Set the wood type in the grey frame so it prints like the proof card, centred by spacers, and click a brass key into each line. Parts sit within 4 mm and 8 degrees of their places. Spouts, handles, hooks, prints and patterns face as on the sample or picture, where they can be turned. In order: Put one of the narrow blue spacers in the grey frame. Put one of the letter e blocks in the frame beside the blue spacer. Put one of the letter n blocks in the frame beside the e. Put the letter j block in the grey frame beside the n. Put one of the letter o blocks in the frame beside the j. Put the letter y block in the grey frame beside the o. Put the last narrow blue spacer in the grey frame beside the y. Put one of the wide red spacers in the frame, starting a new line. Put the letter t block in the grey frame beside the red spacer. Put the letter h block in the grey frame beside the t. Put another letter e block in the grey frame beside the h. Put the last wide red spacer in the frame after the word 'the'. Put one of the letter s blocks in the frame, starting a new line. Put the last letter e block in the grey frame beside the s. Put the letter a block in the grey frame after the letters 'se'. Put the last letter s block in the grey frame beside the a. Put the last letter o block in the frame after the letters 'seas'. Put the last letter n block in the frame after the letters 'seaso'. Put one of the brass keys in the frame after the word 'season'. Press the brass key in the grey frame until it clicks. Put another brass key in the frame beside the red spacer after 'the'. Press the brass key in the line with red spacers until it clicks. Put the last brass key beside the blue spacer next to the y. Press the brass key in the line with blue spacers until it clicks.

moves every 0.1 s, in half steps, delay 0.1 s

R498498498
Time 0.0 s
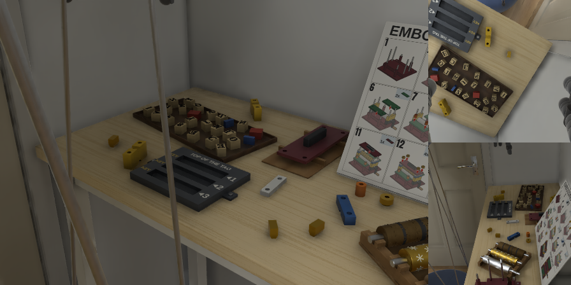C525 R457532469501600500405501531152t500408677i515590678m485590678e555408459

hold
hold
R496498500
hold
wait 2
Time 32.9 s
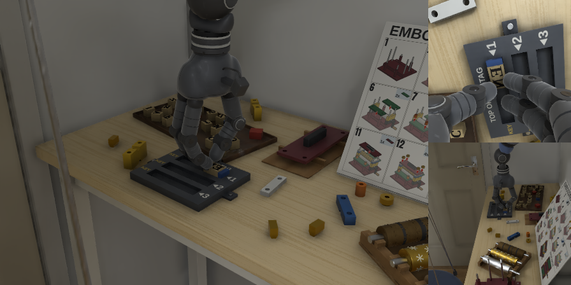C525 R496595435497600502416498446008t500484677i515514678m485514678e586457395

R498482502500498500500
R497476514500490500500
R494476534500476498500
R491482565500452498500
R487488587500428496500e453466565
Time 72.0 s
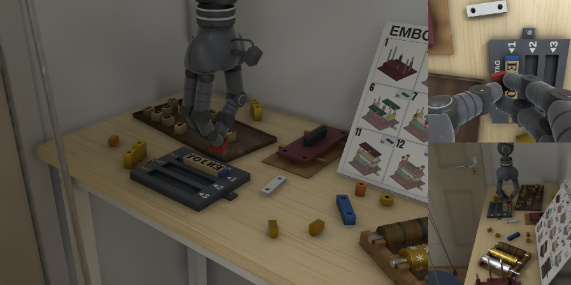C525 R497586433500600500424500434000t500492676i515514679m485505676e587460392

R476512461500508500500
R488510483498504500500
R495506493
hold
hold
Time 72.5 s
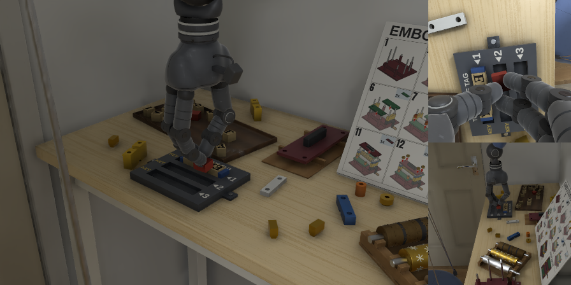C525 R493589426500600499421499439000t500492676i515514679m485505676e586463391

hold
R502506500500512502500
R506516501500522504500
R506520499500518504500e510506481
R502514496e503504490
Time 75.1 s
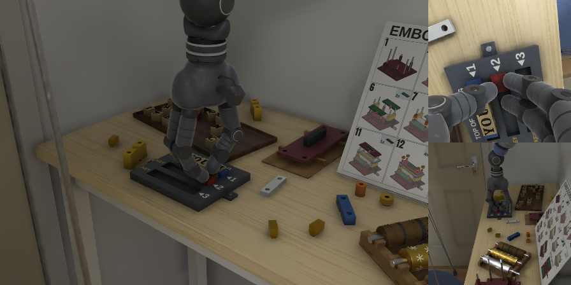C525 R494595425497600499415497448006t500485676i515514678m485514678e587467387

R498486500t500496501m500502500
R497478508500496498500
R496472522500490498500
R491474547500478500500t500501500
R486482579500462500500t500501500
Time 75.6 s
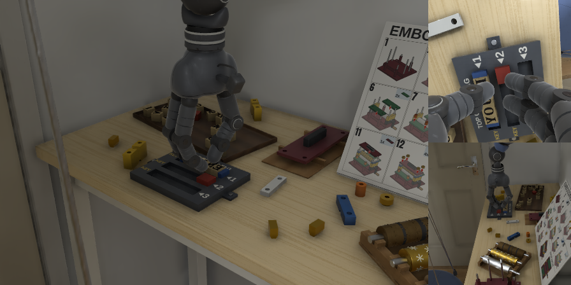C525 R494591430498600499419498441011t500482677i515516678m485515678e586464391

R483490603500444500500e457474566
R482496615498430500500e448470575
R481496621500422502500e442468576
R479496621500416502500
R482494619502412502500
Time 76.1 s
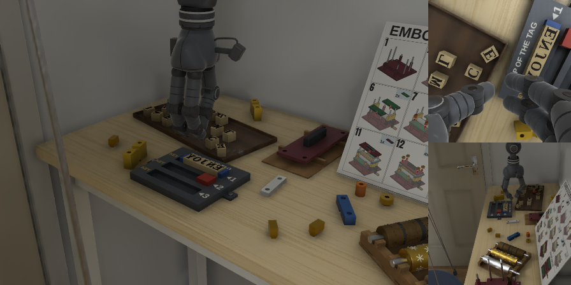C525 R490590461498600496470495405010t500483677i515516678m485515678e571456411

R482494617502412502500
R482496617502412504500
R482496619502414504500e412466571
R484496619502420504500
R482496615502428502500
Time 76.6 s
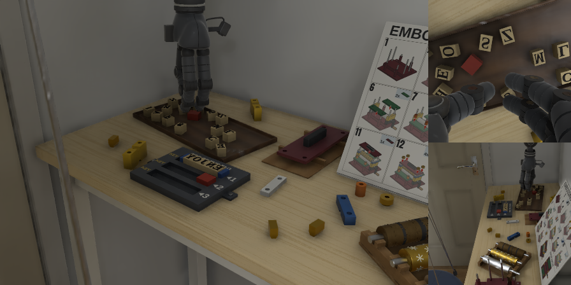C525 R485589493498600493546495412010t500483677i515516678m485515678e549447430

R483496603502442502500
R487496583502458502500
R492496559502472502500
R494496536504484500500
R496496518
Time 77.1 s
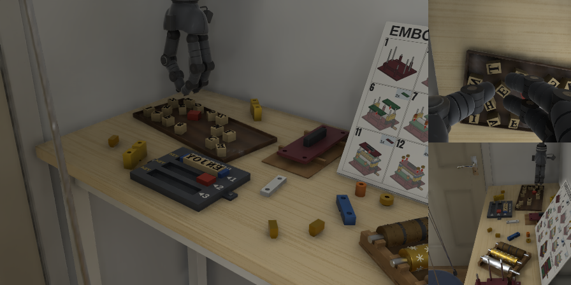C525 R483589512498600492574496433010t500483677i515516678m485515678e532445438

hold
R498498500500500500500
hold
hold
R500506500496500502500
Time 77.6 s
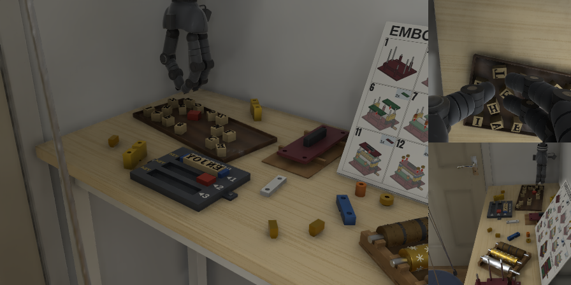C525 R482589514498600493575497434010t500483677i515516678m485515678e530445439

R502514504492502503500
R502518504491502505500
R500516502494500503500
R502514500
R498512498
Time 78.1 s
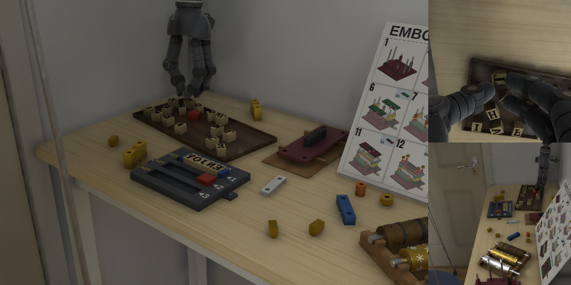C525 R483594515495599486575495434010t500483677i515516678m485515678e524450440

R498508498
R498504498t500504500i500496500m500496500
R498500500t500505500i500495500
Rt500505500i500495500m500495500
Rt500505500i500501500m500495500
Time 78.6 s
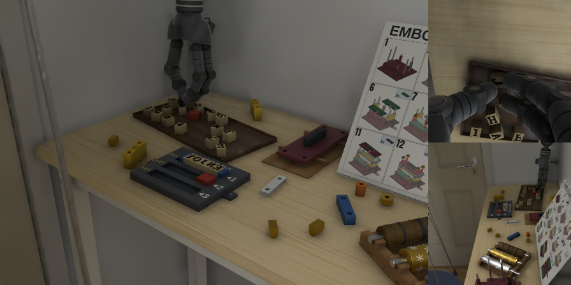C525 R483595515495599487575495434004t500486677i515512678m485512678e523451440

Rt500505500i500501500m500495500
Rt500502499i500497499m500499499
Rt500505497i500492498m500496498
Rt500506497i500491498
Rt500507497m500496499
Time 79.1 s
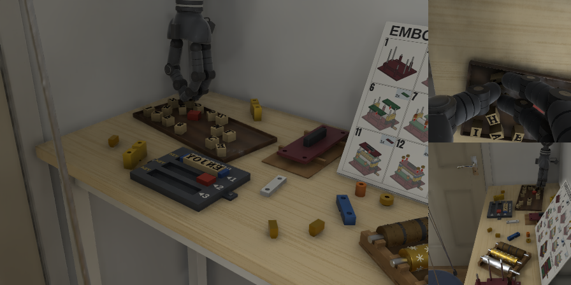C525 R483595515495599487575495434000t500490676i515512678m485506677e523451440

R498496498t500508497i500491497m500497499
R498490498t500509496m500497499
R498472498t500509496i500490496
R497454492500504500500
R500452466500514498500
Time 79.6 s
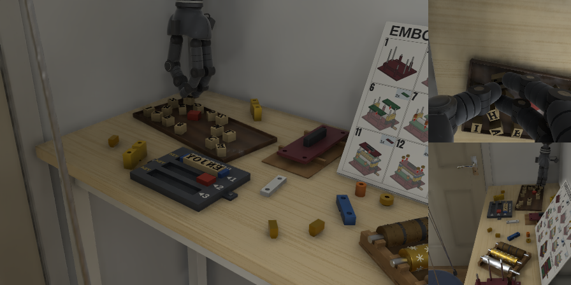C525 R483590515495599487574495433000t500491676i515512679m485505676e526447440

R503466432502528498500
R506480402502546498500t500507497i500491496m500499499
R508490382502562496500t500506497
R507496374502574496500t500507497i500490496e612526427
R505498374502582498500t500509496i500489496m500497499e607532421
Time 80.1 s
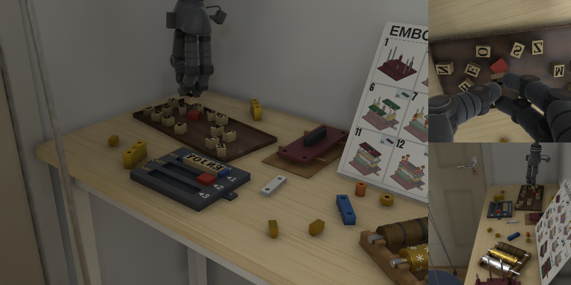C525 R485586489494600493537496407000t500491676i515512679m485505676e555448426

R507498376502586500500
R507500374502588500500
R507498372502590502500t500509496
R506498368501590506500e581540402
R508500370501582506500
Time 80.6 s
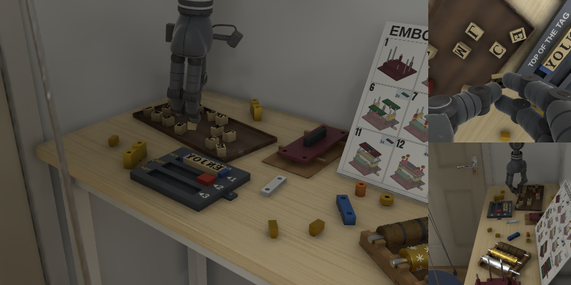C525 R488585456491600504458500409000t500491676i515512679m485504676e580458401

R507500376499572506500
R505502394499556506500
R505504416500540504500
R502508444500524504500
R499510470498512502500
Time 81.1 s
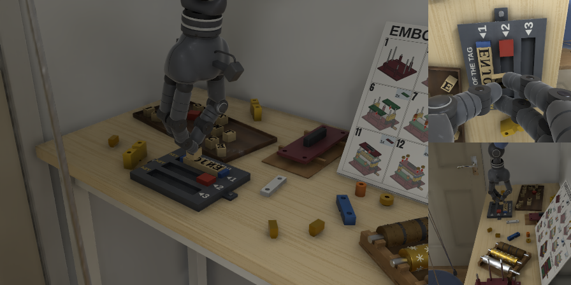C525 R490587431490599510422498437000t500491676i515513680m485504676e592465382

R497508486t500505498i500491496m500499500
R498502496498502500500t500503499i500493497m500501501
hold
R498498498500500500500m500501500
R498498498e504494498
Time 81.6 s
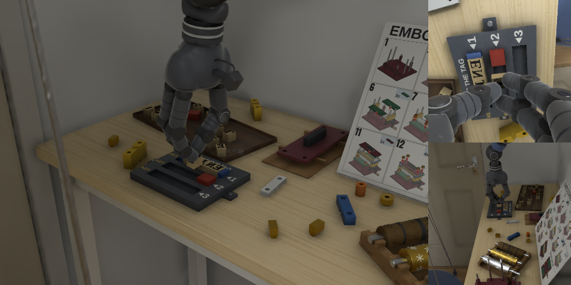C525 R490588429490599509420497440000t500491676i515512679m485506677e592466381

R498504500496498498500
R500510502488498495500
R500514502488498495500
R500514498
R500512496
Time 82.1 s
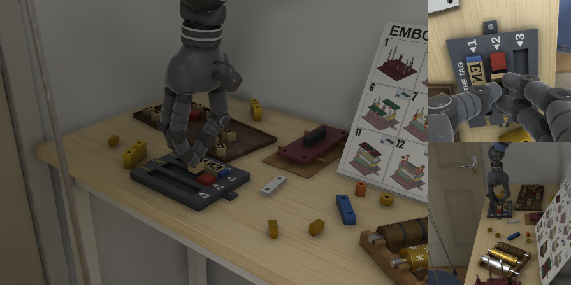C525 R490591429492600503421495439000t500491676i515512679m485506677e589466386

R498508496
R496504498
R494502497
R494502497
R498504496
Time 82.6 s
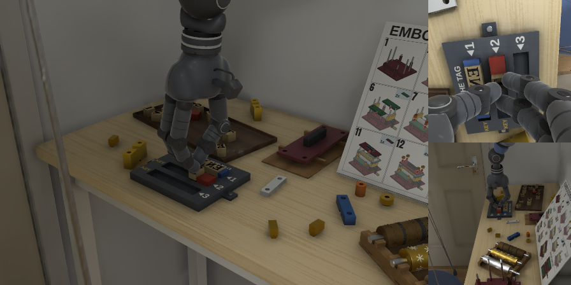C525 R490593429492600503421495439000t500491676i515512679m485506677e588468386

R500504496
R502504496
R500504498
hold
hold
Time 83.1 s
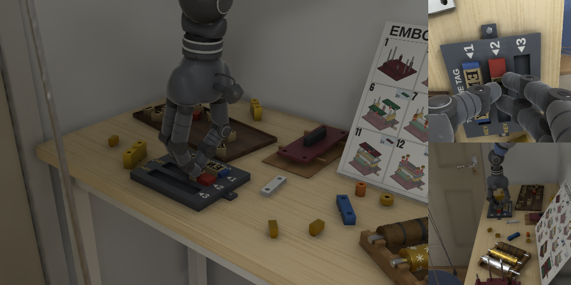C525 R490595428492600503421495439000t500491676i515512679m485506677e588468385

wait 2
Rt500500499i500497498m500503501
Rt500496500i500500499m500506501
Rt500494500i500503499m500508501
Rt500494501
Rt500497500
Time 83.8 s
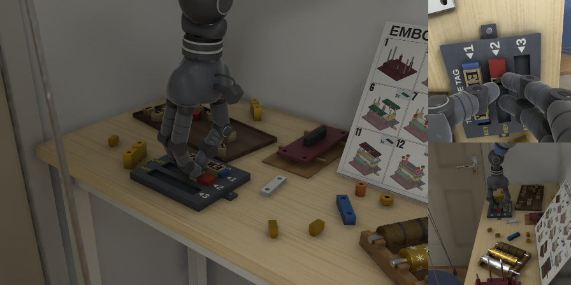C525 R490595428492600503421495439004t500486676i515513678m485512678e588468385

R498494500t500497500i500502500m500503500
R498488500
R496482504t500499500
R492476519
R485476543500498500500
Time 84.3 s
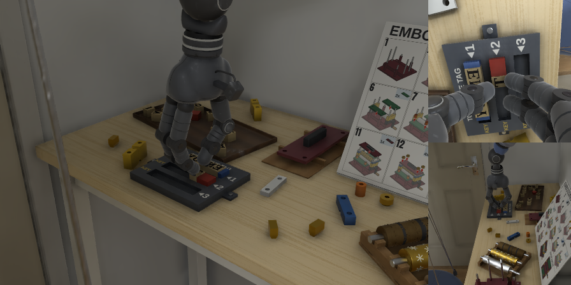C525 R490592429492600503421495439011t500483677i515515678m485516678e588467386

R476482574500494500500e469486549
R471492600500492498500e455488564
R466494615502492498500e442492572
R465496621502490498500e438494572
R465494623502490498500e434494570
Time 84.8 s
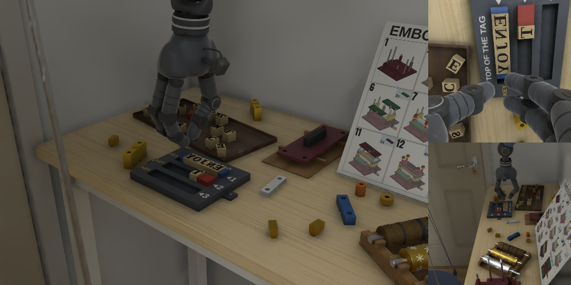C525 R485590450492600503424496435011t500483677i515515678m485516678e579465399

R465494623504490498500e430492569
R465496623504488498500
R465498621504488498500
R465496619504490498500
R468494609504492496500
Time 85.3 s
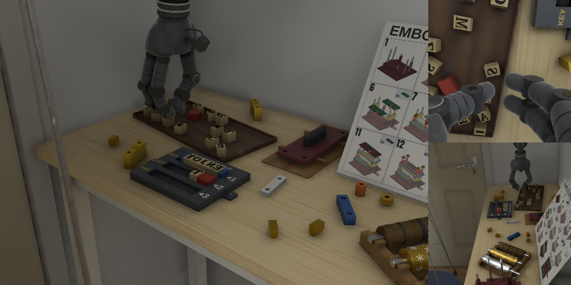C525 R476589483493600503431497427011t500483677i515515678m485516678e560462418

R473494590
R479496566502498498500
R488498541
R492498521502498500500
R495498508
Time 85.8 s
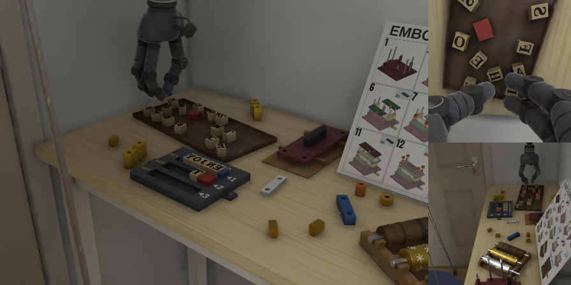C525 R470589505494600503435498424011t500483677i515515678m485516678e542461429

hold
hold
R500506498
R504514496502498498500
R504518496
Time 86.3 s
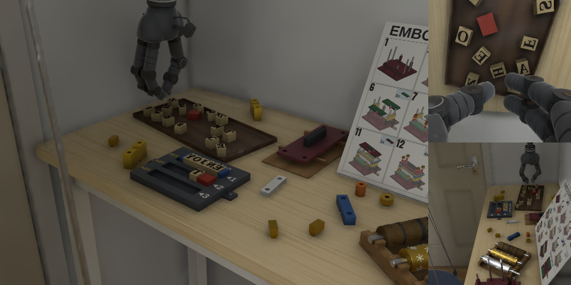C525 R470590506494600504435499424011t500483677i515515678m485516678e542462429

R502518496
R500516498
R498512498
R496508498
R498506498
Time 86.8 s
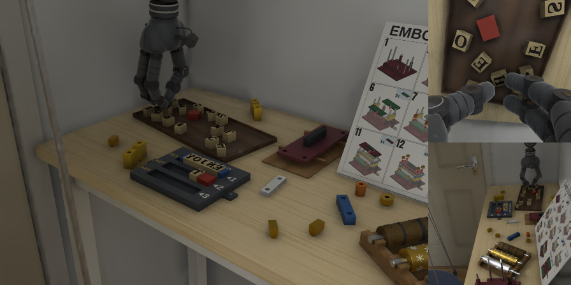C525 R471595505494600505436500423011t500483677i515515678m485516678e541465428

hold
R498498500
Rt500504500i500496500m500497500
Rt500505500i500495500m500496500
Rt500505500i500495500m500496500
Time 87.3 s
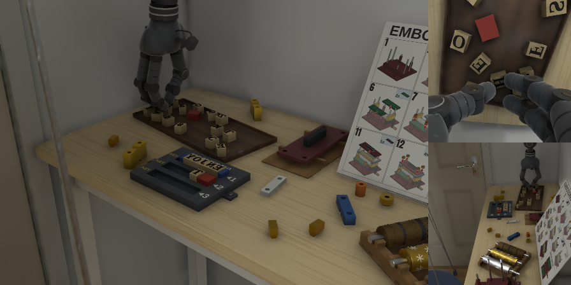C525 R471596505494600505436500423007t500485677i515514678m485515678e541465428

Rt500505500i500495500m500496500
Rt500505500i500495500m500496500
Rt500501500i500499500m500496500
Rt500503499i500497499m500499500
Rt500507497i500494497m500498499
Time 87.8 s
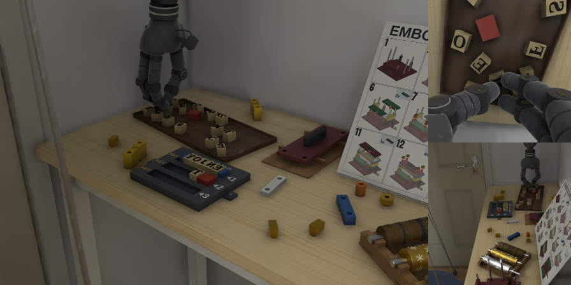C525 R471595505494600505436500423000t500488677i515511679m485509678e541465428

Rt500510495i500491496m500495497
Rt500512494i500490495m500494497
Rm500496498
R498496498
R498490498e495488508
R498470500e501480506
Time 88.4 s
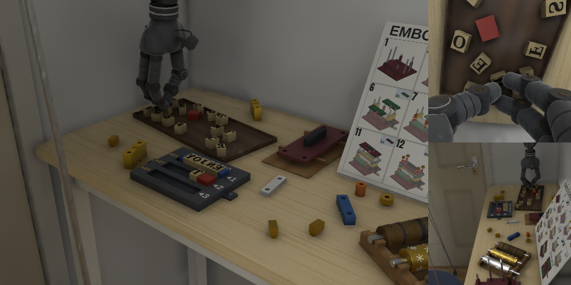C525 R471595505494600505436500423000t500491676i515513679m485505675e541465428

R496452496
R503454474500502500500
R510466447500506500500
R519480417498510500500
R521490396498514500500
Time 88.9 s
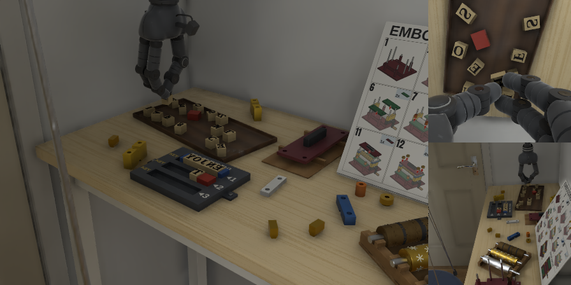C525 R473586495495600505433500426000t500491676i515513679m485505675e552460424

R522496388498516500500
R520498385498518500500e566512447
R520498387498520500500e564508446
R522498388498520500500
R522498386498520500500
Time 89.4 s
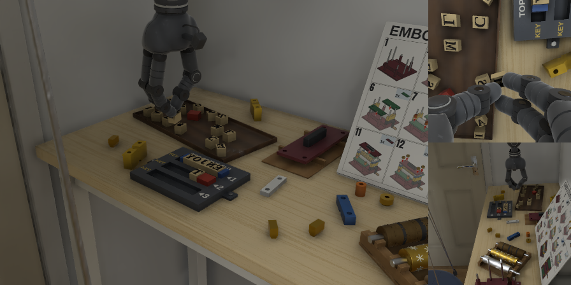C525 R479585469496600506422500437000t500491676i515513679m485505675e567462412

R522500386498520502500
R522500390498518502500
R521500396498514500500e546506444
R515502413498510500500e537502456
R511506435498506500500
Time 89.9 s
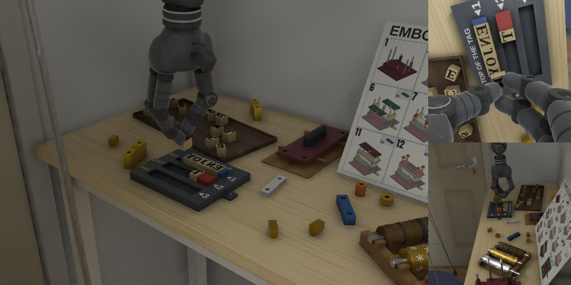C525 R485586438496600507413500451000t500491676i515513679m485505675e583465394

R506508460498504500500
R502508478
hold
R498502496
hold
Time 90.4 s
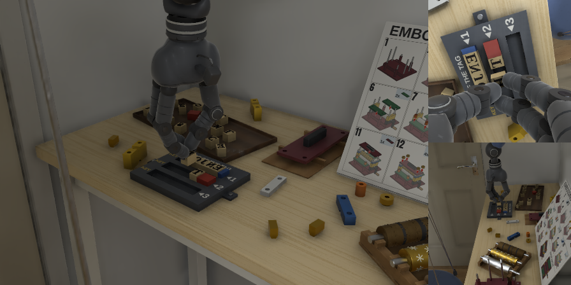C525 R487588432496600506412499452000t500491676i515513679m485505675e585467391

hold
R498506500
R500514500
R500516498502502500500
R498514498
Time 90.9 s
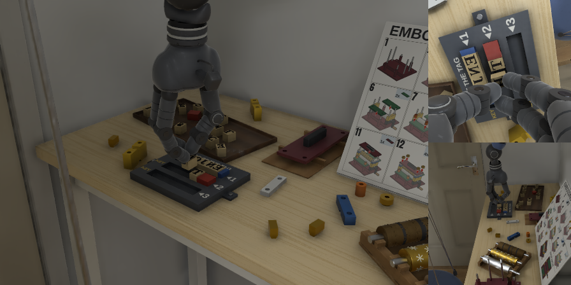C525 R487590432496600506412499452000t500491676i515513679m485505675e585468390

R498510498
R496506498
R496504498
R494502495
R496502496
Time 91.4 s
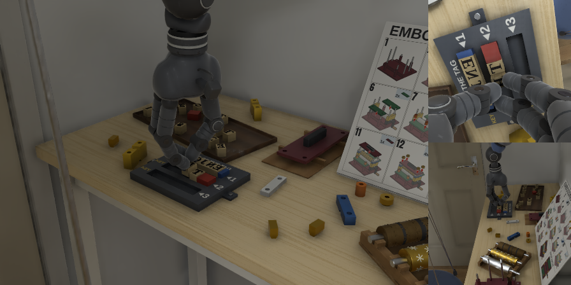C525 R487593432496600507412500453000t500491676i515513679m485505675e584470389

R500504496
R502506496
R500506498
hold
hold
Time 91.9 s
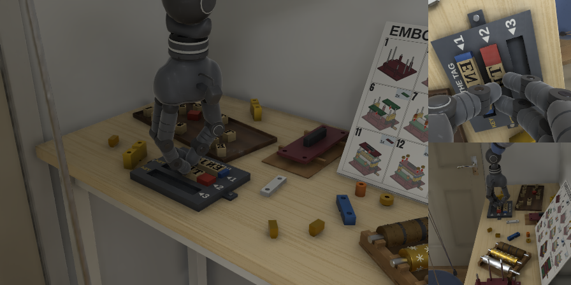C525 R487595431496600507412500453000t500491676i515513679m485505675e585471388

hold
Rt500508497i500489496m500499500
Rt500502498i500494497m500504501
Rt500496500i500500498m500508502
Rt500493501i500502499m500509502
Rt500493501
Rt500496501
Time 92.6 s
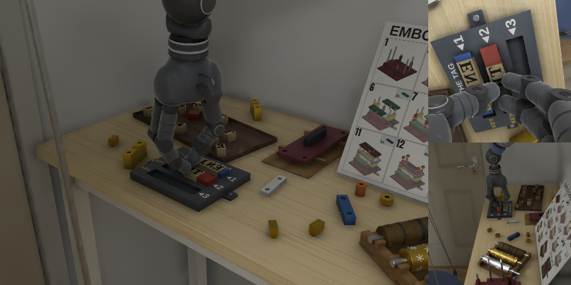C525 R487595431496600507412500453004t500486676i515513678m485512677e585471388

R498494498t500498500i500502500m500503500
R498486498
R501480506498490498500
R506476519498476498500
R513478533498454496500
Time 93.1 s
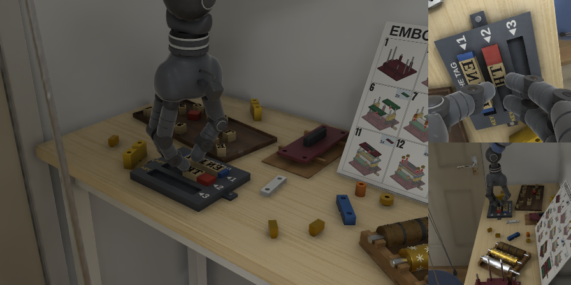C525 R488592432496600506414500448010t500483676i515515678m485516678e585468390

R521486544497430494500e492460533
R525490553497416494500e485454543
R526494557495410493500
R525496553494414495500
R521496548496430496500
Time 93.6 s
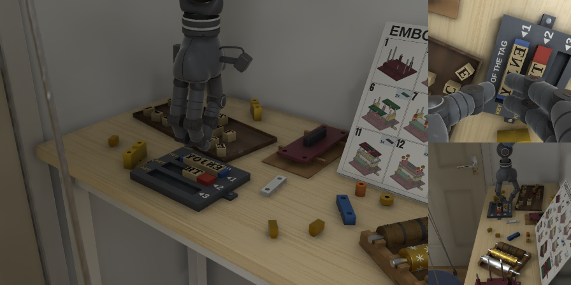C525 R494590445499600500466499406011t500483676i515516678m485516678e581458400

R516494538498450498500
R511496525498470498500
R507496513500486500500
R500498504500494500500
hold
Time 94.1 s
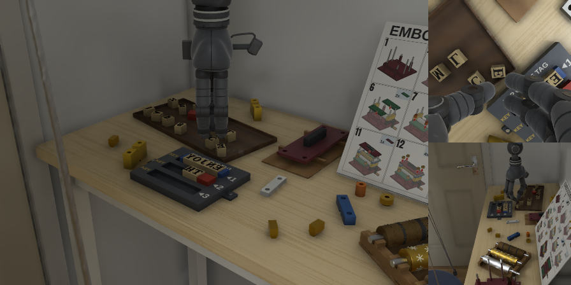C525 R498589453500600498499498400011t500483676i515516678m485516678e579454404

hold
R498498498
hold
hold
R498498498
hold
R498498498
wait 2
R502506498
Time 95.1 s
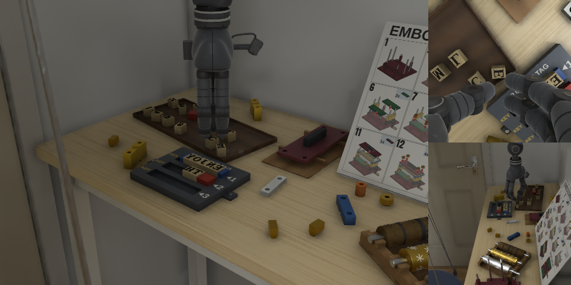C525 R498589453500600498500498400011t500483676i515516678m485516678e579455404

R504514498
R504518500
R502516500500500498500
R500514500
R498512500
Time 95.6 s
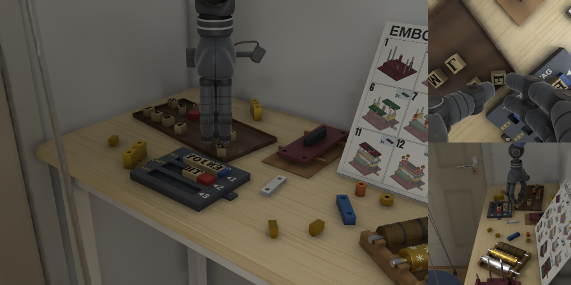C525 R499594453501600497500497400011t500483676i515516678m485516678e578457404

R498508500
R498504498t500504500i500496500m500497500
Rt500505500m500496500
Rt500505500i500496500
Rt500505500i500495500m500496500
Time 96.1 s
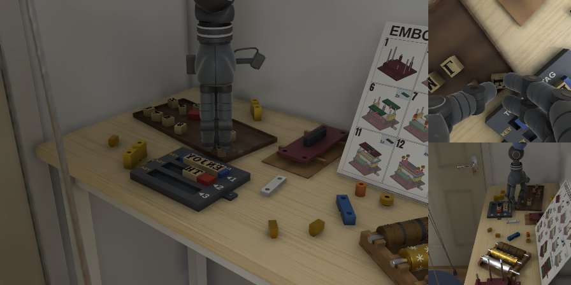C525 R499596453501600497499497400004t500486677i515513678m485513678e578458403

Rt500505500i500499500m500496500
Ri500501500m500496500
Rt500501500m500496501
Rt500503498i500495498m500499499
Rt500507496i500491497m500497497
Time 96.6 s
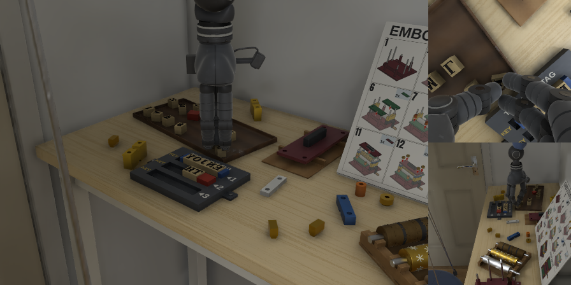C525 R499596453501600498499498400000t500491677i515513679m485509678e578458403

Rt500510495i500489496m500495497
hold
R496496500
R496490500e502490502
R498472498
